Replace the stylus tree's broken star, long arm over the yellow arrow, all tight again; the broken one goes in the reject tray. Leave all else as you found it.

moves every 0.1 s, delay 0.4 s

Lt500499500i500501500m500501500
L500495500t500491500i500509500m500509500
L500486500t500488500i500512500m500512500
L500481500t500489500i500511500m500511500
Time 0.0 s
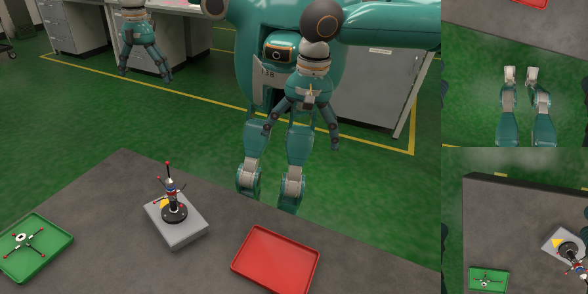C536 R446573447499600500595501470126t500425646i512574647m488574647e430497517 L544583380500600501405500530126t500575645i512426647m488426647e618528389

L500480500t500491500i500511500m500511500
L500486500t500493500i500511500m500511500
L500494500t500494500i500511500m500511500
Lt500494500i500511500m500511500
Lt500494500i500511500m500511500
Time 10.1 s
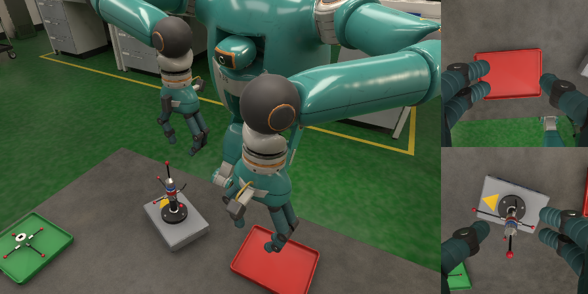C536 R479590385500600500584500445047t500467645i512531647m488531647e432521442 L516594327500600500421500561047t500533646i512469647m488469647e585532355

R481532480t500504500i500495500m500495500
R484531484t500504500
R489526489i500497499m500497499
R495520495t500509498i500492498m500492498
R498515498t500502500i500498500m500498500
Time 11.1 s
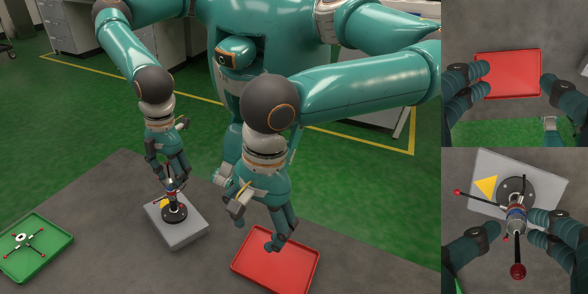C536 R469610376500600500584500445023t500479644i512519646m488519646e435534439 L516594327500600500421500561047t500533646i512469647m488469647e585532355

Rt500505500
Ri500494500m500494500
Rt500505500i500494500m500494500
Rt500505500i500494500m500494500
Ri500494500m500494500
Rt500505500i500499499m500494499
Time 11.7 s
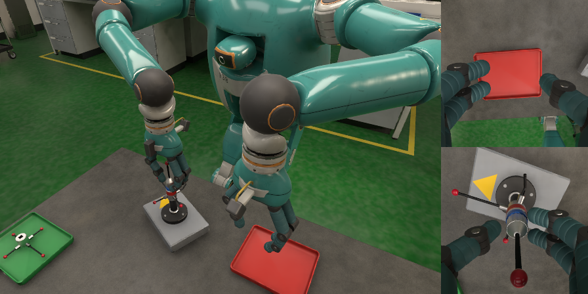C536 R469610376500600500584500445021t500480645i512518647m488518647e435534439 L516594327500600500421500561047t500533646i512469647m488469647e585532355

R500500501t500506498i500494498m500495498
Rt500518491i500485493m500486493
Rt500523488i500480491m500482491
Rm500482491
Ri500481492m500481492
hold
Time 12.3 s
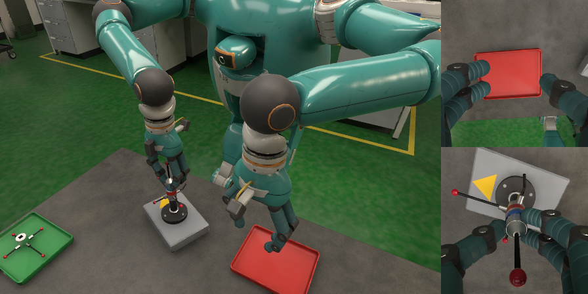C536 R469610376500600500584500445011t500485646i512514647m488513647e435534439 L516594327500600500421500561047t500533646i512469647m488469647e585532355

hold
R500500500500488500500
R500500500500467500500
R500499499500451500500m500482492
R500499499500446500500t500525486i500479490m500480490
R500500499499446500500t500524487i500480491
R500499499499446500500t500522489i500482492m500482492
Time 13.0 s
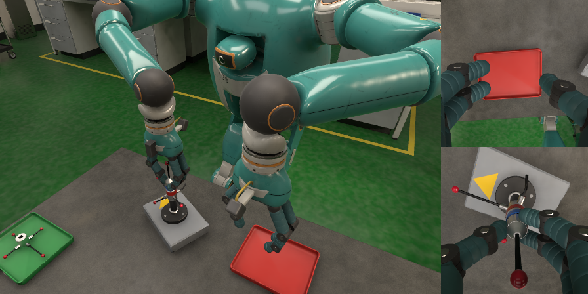C536 R469610376501600500594500465008t500487645i512512646m488511646e435535439 L516594327500600500421500561047t500533646i512469647m488469647e585532355

R500499499500445501500
R501499499500445501500
R501499499500445500500
R501499500499445500500
R501499500499445500500
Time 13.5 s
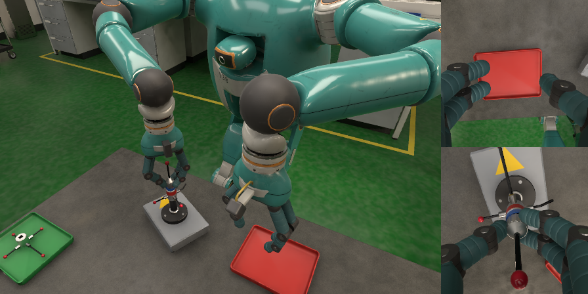C536 R469610375501600500580499560008t500487645i512512646m488511646e435536439 L516594327500600500421500561047t500533646i512469647m488469647e585532355

R501500500500446500500
R501500500500446500500e501497499
R501499500499445500500
R501499500499445500500
R501499500500445500500
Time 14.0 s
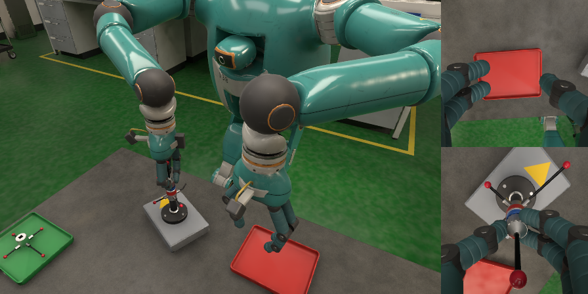C536 R470610375501600500492500600008t500487645i512512646m488511647e436536439 L516594327500600500421500561047t500533646i512469647m488469647e585532355

R501499501500446500500
R500499501499446500500
R500500501499445500500
R500499501500445500500
R500499501500445500500
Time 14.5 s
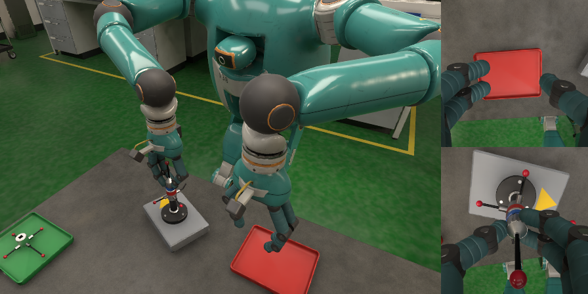C536 R470610375500600500411500546008t500487645i512512646m488511647e436536439 L516594327500600500421500561047t500533646i512469647m488469647e585532355

R500500501500446500500
R500500501500446500500
R500499500500445500500
R499499500500445500500
R499500500500445500500t500523488i500481492m500481491
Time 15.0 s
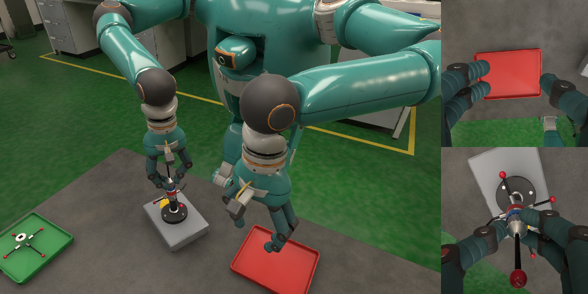C536 R470610376500600500414500449008t500487645i512512646m488511647e435536440 L516594327500600500421500561047t500533646i512469647m488469647e585532355

R499500500500445500500t500526485i500478490m500479489
R499499500500445500500t500522488i500482492m500482491
R500499500500458500500
R500499500500479500500m500482492
hold
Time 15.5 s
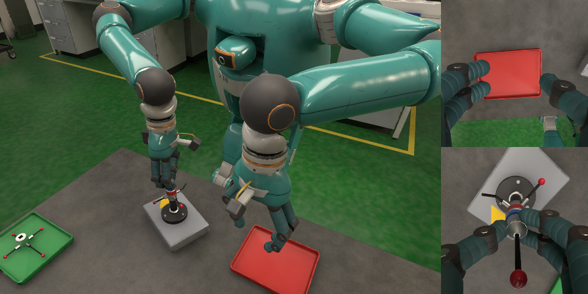C536 R470610376500600500497500400008t500487645i512512646m488511646e434537440 L516594327500600500421500561047t500533646i512469647m488469647e585532355

hold
hold
hold
hold
R501499500
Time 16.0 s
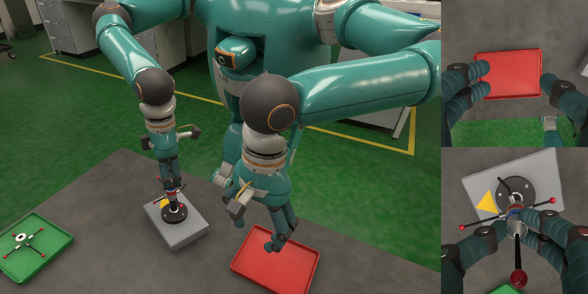C536 R469610376500600500535500406008t500487645i512512646m488511646e434537440 L516594327500600500421500561047t500533646i512469647m488469647e585532355

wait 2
R501499501500501500500t500512495i500491497m500491496
R501499501500505500500t500501500i500499500m500499500
R502499501500523500500t500498500i500501500m500501500
R502499501500543500500t500497500i500503500m500502500
R502500500500553500500t500497499i500504499m500503499
R501500500500555500500t500496500i500506500m500505499e502496499
R500500500501556499500t500496500i500505500
R500500500500556499500t500498500i500503500m500503499
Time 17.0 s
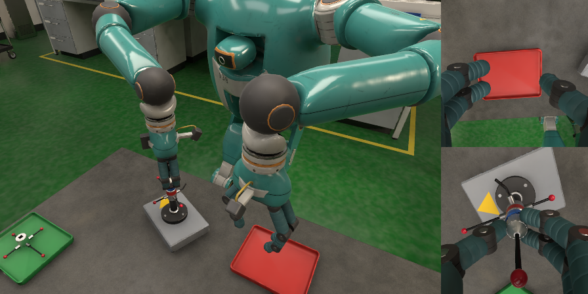C536 R470610376500600500512500401012t500484645i512513647m488514647e434537440 L516594327500600500421500561047t500533646i512469647m488469647e585532355

R501501500500556500500t500499500m500501500
R500500499500556500500
R500500498500556500500
R500500499500556500500
R500500499500556500500
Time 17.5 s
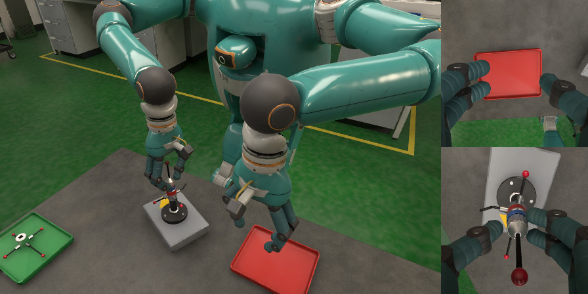C536 R470610376501600500422500438022t500480645i512519647m488520646e435536440 L516594327500600500421500561047t500533646i512469647m488469647e585532355

R500500499500556500500
R499500499500556500500
R499499499500557500500
R499499499500556499500
R499500499500556499500
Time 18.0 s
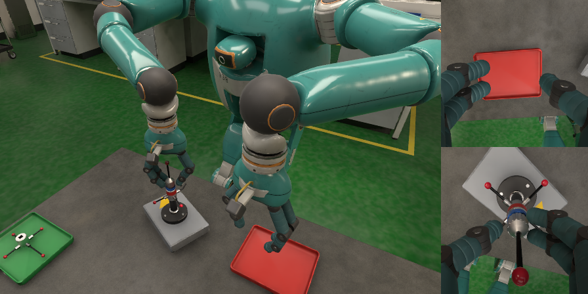C536 R470610375500600500407500536022t500480645i512519647m488520647e436536439 L516594327500600500421500561047t500533646i512469647m488469647e585532355

R499500500500556500500
R499500500501556500500
R499500500500556500500e501496499
R499500500500556500500
R499499501500556500500
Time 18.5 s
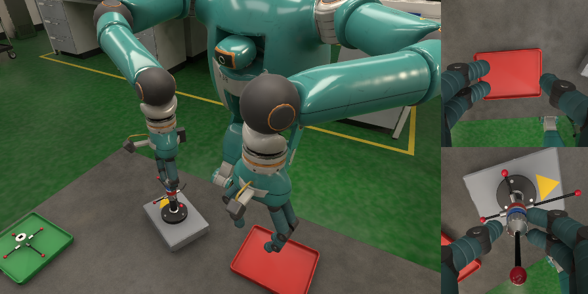C536 R470610375501600500484500599022t500480645i512519647m488520647e435536439 L516594327500600500421500561047t500533646i512469647m488469647e585532355

R499500501500556500500
R499500501500556500500
R499500501500557499500
R500500501500557499500
R500501501501556500500
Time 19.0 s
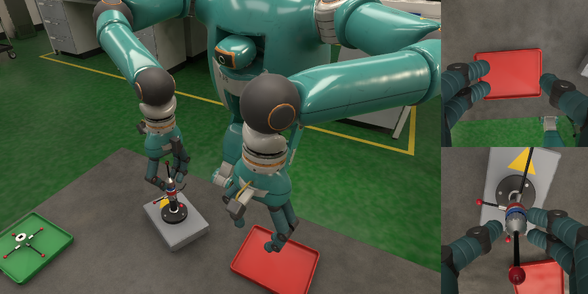C536 R470610375500600500576500565022t500480645i512519647m488520647e435534439 L516594327500600500421500561047t500533646i512469647m488469647e585532355

R501500501501556500500
R501500501500552500500
R500500501500533500500
hold
R500500500500502500500
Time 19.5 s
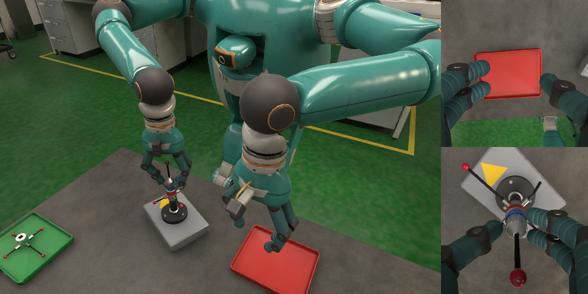C536 R469610376500600500594500467022t500480645i512519647m488520647e435534439 L516594327500600500421500561047t500533646i512469647m488469647e585532355

hold
hold
hold
hold
hold
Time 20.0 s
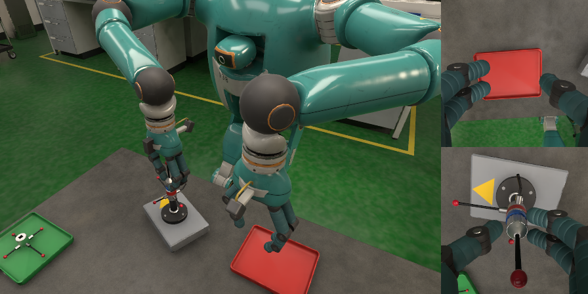C536 R469610376500600500574500433022t500480645i512519647m488520647e435534439 L516594327500600500421500561047t500533646i512469647m488469647e585532355

R500501500
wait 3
R500500500500499500500t500504500i500495500m500495500
R500500500500495500500
R500500499500477500500i500495500m500495500
R500500499500457500500t500504500i500495500m500495500
R500499499500447500500t500504500i500495500m500495500
R500499499500445500500t500499500i500495500m500499500
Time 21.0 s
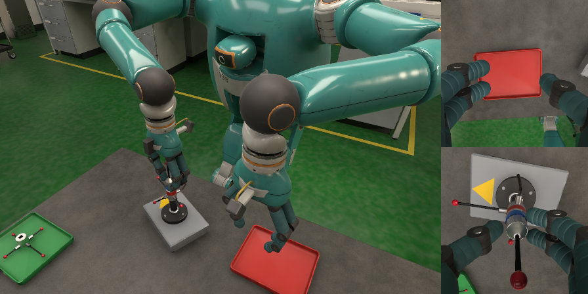C536 R469610376500600500576500435017t500482645i512516647m488517647e435534439 L516594327500600500421500561047t500533646i512469647m488469647e585532355

R500500499500444500500t500503499i500497499m500497499
R500500499500443500500t500510496i500493497m500493497
R500500499500444500500t500514494i500492496m500491496
R500499498499444500500m500491496
R501499499499444500500t500511495
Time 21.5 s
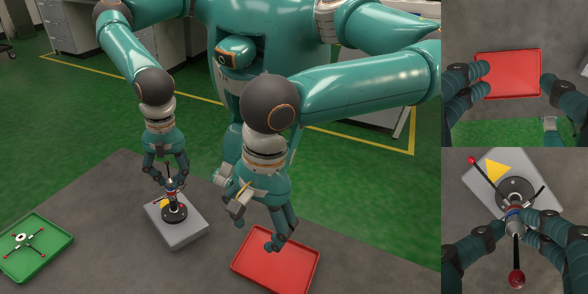C536 R470610375500600500598500521013t500483646i512512647m488513647e435535439 L516594327500600500421500561047t500533646i512469647m488469647e585532355

R502499499500444500500t500511495i500491496
R502499499500443500500t500510496i500492497m500492497
R502499499499443500500t500511495i500491496
R502499500499444500500t500513495i500490496m500490496
R502499500500444500500t500514494i500488495m500489495
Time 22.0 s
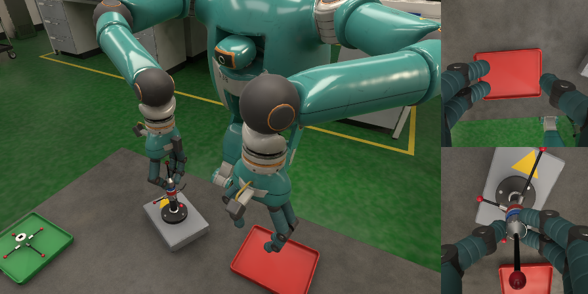C536 R470610375500600500532500595010t500485645i512512646m488513646e436536439 L516594327500600500421500561047t500533646i512469647m488469647e585532355

R502499500500444500500t500515493m500488495
R502499501500443500500t500513494i500489495m500489495
R502499501499443500500t500515493i500487494m500488495
R502499501500444500500
R501499501500444500500
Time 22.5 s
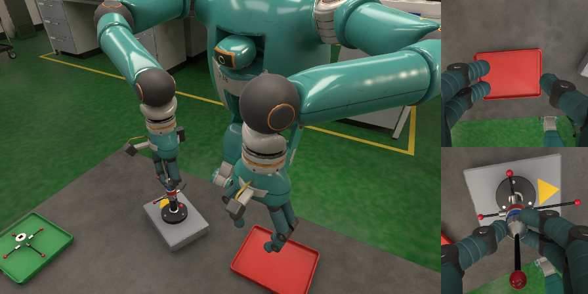C536 R470610375500600500434500575009t500486645i512512646m488513646e436536439 L516594327500600500421500561047t500533646i512469647m488469647e585532355

R501498501500444500500i500488495
R501498502500443500500
R500499502500444500500
R500499501500444500500
R500498501500444500500
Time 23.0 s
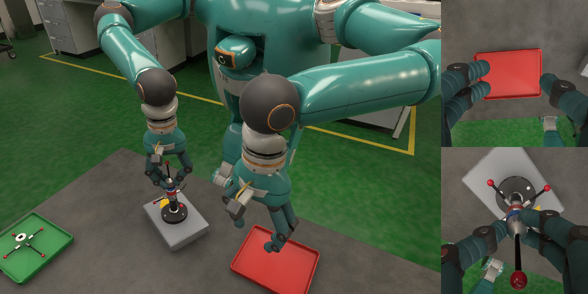C536 R470610376500600500402500481009t500486645i512512646m488513646e435537439 L516594327500600500421500561047t500533646i512469647m488469647e585532355

R500498501500443500500t500509496i500491497m500492497
R499498501500443500500t500511495i500490496m500490496
R499498500500444500500t500513494i500489495m500489495
R499499500500448500500t500515494i500487495m500488495
R500499500500467500500t500512495i500489496m500490496
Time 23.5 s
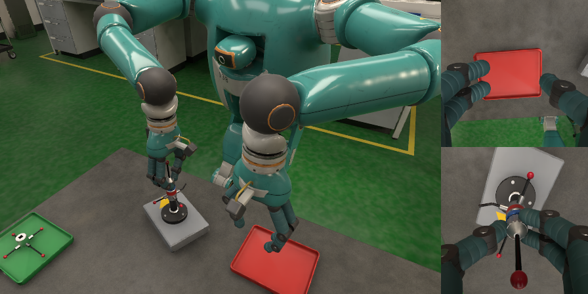C536 R470610376500600500467500406009t500486645i512512646m488513646e435537440 L516594327500600500421500561047t500533646i512469647m488469647e585532355

R500498500500487500500t500510496i500491497m500491497
Rm500492497
hold
hold
hold
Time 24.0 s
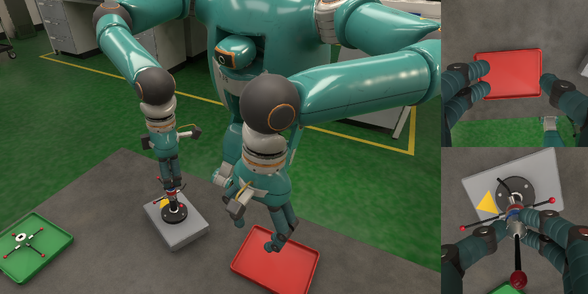C536 R470610376500600500537500407010t500486645i512512646m488513646e434537440 L516594327500600500421500561047t500533646i512469647m488469647e585532355

R500499500500501500500t500505498i500496498m500496498
R500500500500506500500t500501500i500499500m500499500
R501500501500524500500t500499500i500502500m500502500e500496499
R501500501500543500500t500497500i500503500m500503500
R501500500500552500500t500496500i500504500m500504500
R501500500500555500500i500504500
R501500500500556500500i500503500
R501501500500557499500
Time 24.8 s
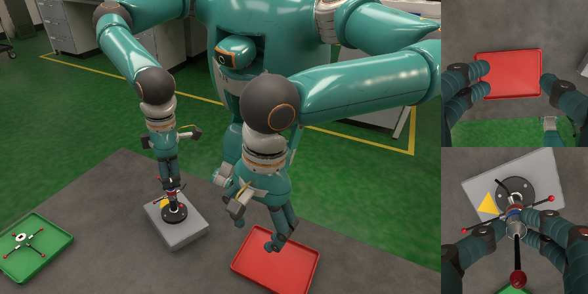C536 R470610376500600500513500401013t500484645i512513647m488515647e434536440 L516594327500600500421500561047t500533646i512469647m488469647e585532355

R500500499500557499500i500502500m500501500
R500500499500556500500t500499500
R501500499500556500500
R500500499500556500500
R499500499500556500500
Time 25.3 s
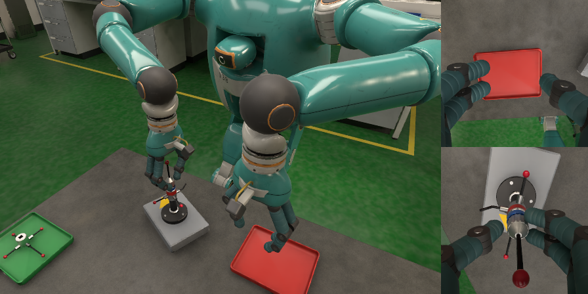C536 R470610376501600500422500437020t500481646i512518647m488518647e435536440 L516594327500600500421500561047t500533646i512469647m488469647e585532355

R500500499500556500500
R500500499500556499500
R499500499500556499500
R498500499500557500500
R499500499501557500500e502496499
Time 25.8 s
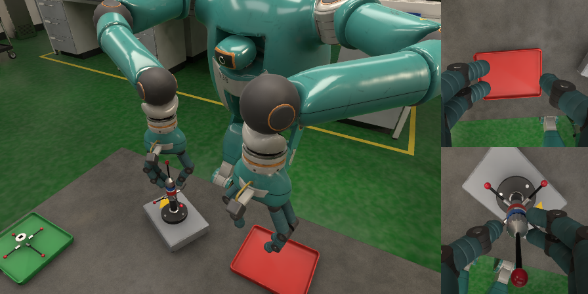C536 R470610375500600500406500535022t500480646i512519647m488519647e435536439 L516594327500600500421500561047t500533646i512469647m488469647e585532355

R499500499501556500500
R499499500500556500500
R499500501500556500500
R499500501500556500500
R499500500500556500500
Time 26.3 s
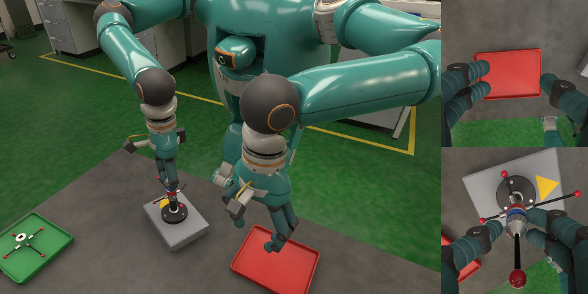C536 R470610375500600500483500599022t500480646i512519647m488519647e436535439 L516594327500600500421500561047t500533646i512469647m488469647e585532355

R499500500500556500500
R499500501500557500500
R499500502500556500500
R500500501500556500500
R500500501500556499500
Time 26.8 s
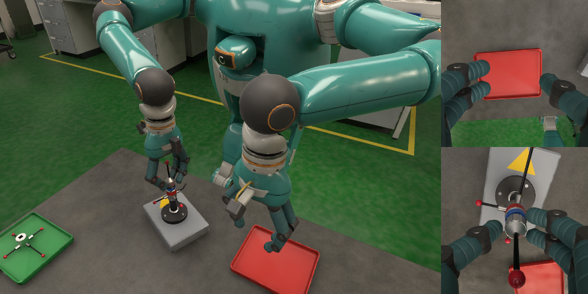C536 R470610375500600500576500565022t500480646i512519647m488519647e435535439 L516594327500600500421500561047t500533646i512469647m488469647e585532355

R501500501500556499500
R501500501500553500500
R501500501500534500500
hold
hold
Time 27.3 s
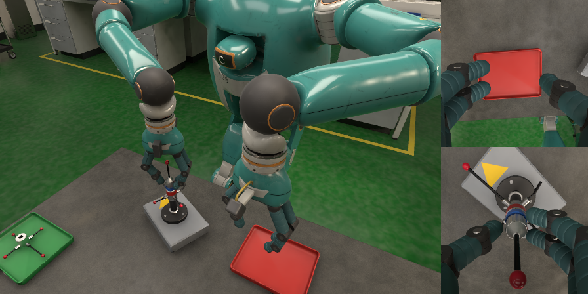C536 R469610376500600500594500467022t500480646i512519647m488519647e435534440 L516594327500600500421500561047t500533646i512469647m488469647e585532355

hold
Rt500505500i500495500m500494500
R500500500500495500500
R500500499500476500500t500505500i500494500
R500500499500457500500t500505500i500494500m500494500
R500500499500447500500t500501500i500494500m500499500
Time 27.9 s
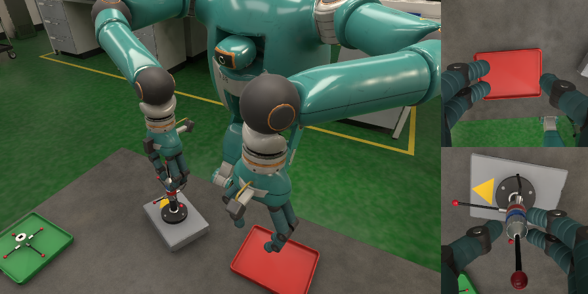C536 R469610376500600500574500433022t500480646i512519647m488519647e435534440 L516594327500600500421500561047t500533646i512469647m488469647e585532355

R500500499500444500500t500504499i500497499m500497499
R500500499500444501500t500510495i500493496m500492496
R500500499500444501500t500514494i500491496m500490496
R500499499500444500500
R501499499500443500500
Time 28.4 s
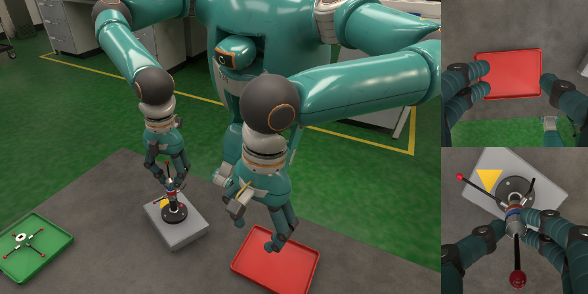C536 R469610376501600500599499490012t500484646i512513648m488513648e435535440 L516594327500600500421500561047t500533646i512469647m488469647e585532355

R501499499500443500500
R501499499499443500500i500491496m500490496
R502499500499444500500t500514494i500489496m500489496
R502499500500444500500t500512495i500491496m500490496
R502499500500444500500t500514494i500489496m500489496
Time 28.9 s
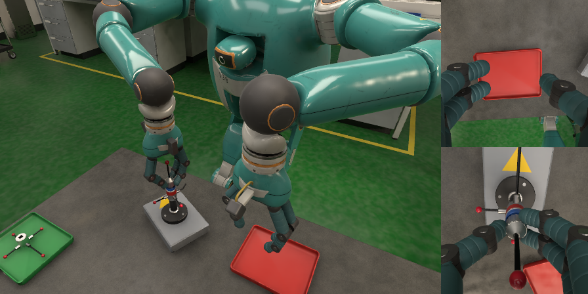C536 R469610375500600500559500581010t500486645i512512647m488512647e435536439 L516594327500600500421500561047t500533646i512469647m488469647e585532355

R502499500500444500500t500516493i500488495m500488495
R502499501499443500500t500517492i500487494m500487494e500496500
R502499501499443500500
R501499501500444500500
R501499501500444500500
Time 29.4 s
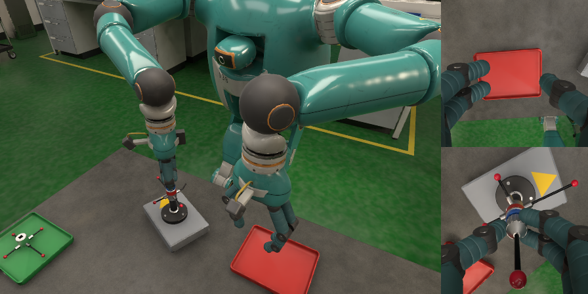C536 R470610375500600500460500592009t500486645i512512647m488512647e436536439 L516594327500600500421500561047t500533646i512469647m488469647e585532355

R501499501500443500500
R501499502500443500500
R501499502500444500500t500514494i500489496m500488496
R500499501500444500500t500515493i500487495m500487495
R500498501500444500500t500516492i500486494m500486494
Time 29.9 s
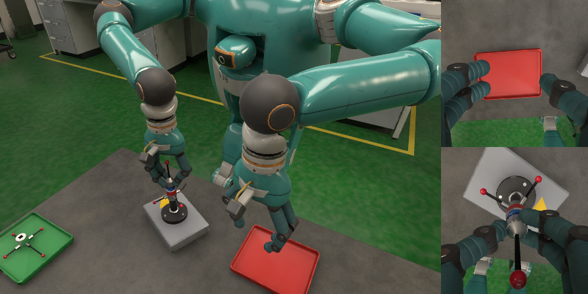C536 R470610375500600500401500512009t500486645i512512646m488512646e435536439 L516594327500600500421500561047t500533646i512469647m488469647e585532355

R500499501500444500500
R499499501500443500500
R499498501500443500500
R499498500500444500500t500514494i500488495m500488495
R500499500500448500500t500512495i500490496m500489496
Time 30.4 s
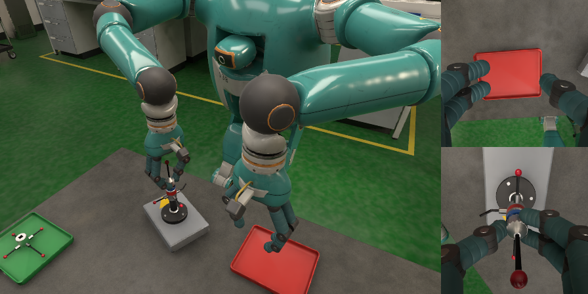C536 R470610376500600500439500420009t500486645i512512647m488512647e435536440 L516594327500600500421500561047t500533646i512469647m488469647e585532355

R500499500500467500500t500514494i500488495m500488495
R500499500500487500500t500512495i500490496m500490496
hold
hold
hold
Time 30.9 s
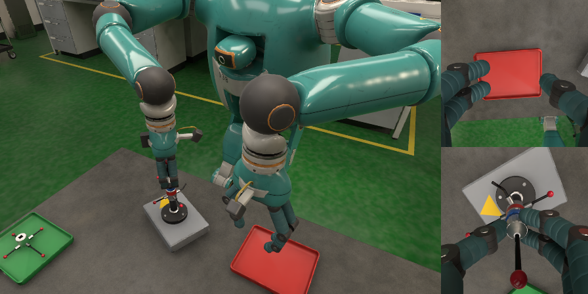C536 R470610376500600500532500405009t500486645i512512646m488512647e434537440 L516594327500600500421500561047t500533646i512469647m488469647e585532355

hold
R500498501
hold
Rm500489496
Rt500514493i500488495m500488495
R501498500t500516493i500487495m500487495
Rt500517492i500486494m500486494
Rt500508497i500493498m500493498
R500499500500501500500t500499500i500501500m500501500
R501499501500514500500t500498500i500502500m500502500
R501499501500534500500t500497500i500503500m500503500
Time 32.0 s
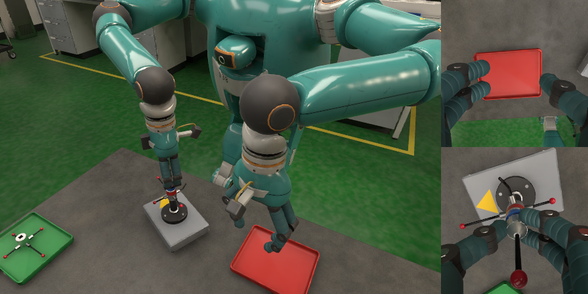C536 R470610376500600500537500407009t500486645i512512647m488512647e434537440 L516594327500600500421500561047t500533646i512469647m488469647e585532355

R501500500500549500500t500497500i500504500m500503500
R501500500500555500500t500495500i500505500m500504499
R501500500500556500500t500497500i500505500m500504499
R501500500500556500500i500503500
R501500499500556499500i500501500m500501500e501497499
R500500499500557499500
